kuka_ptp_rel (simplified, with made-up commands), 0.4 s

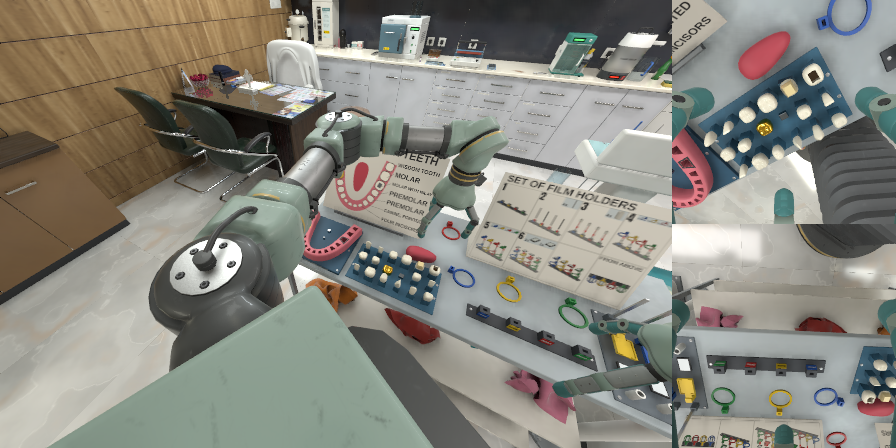R joints 92 33 -81 114 -126 121 131, 436 -120 255, 0 0 -100, 0 100 0, 142, tips 0 -82 147, 71 41 147, -71 41 147. L joints 89 41 -88 88 -127 112 -55, 550 247 201, -1 0 -100, 40 -92 0, 114, tips 0 66 147, 56 -32 147, -56 -32 147. Torso joints 452. Base. Head 54 46. Camera 74 66 647, 40 57 -72, 81 -58 0

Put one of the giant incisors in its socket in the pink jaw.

L: PTP_REL {A1 -0.09, A2 -0.11, A3 -0.08, A4 -0.18, A5 -0.39, A6 -0.03, A7 0.97}
L: GRIP(117.7)
